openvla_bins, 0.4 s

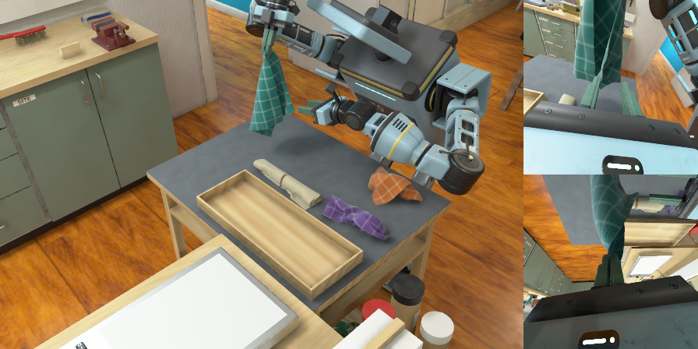R 14 -372 1539, -22 94 27, 83 33 -45, 2. L 139 -211 1596, -67 -21 72, 71 -47 53, 36. Base. Camera 1890, -6 -79 -62

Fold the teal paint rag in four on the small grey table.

128 128 128 128 128 128 10 109 129 129 107 149 118 77 128 128 128
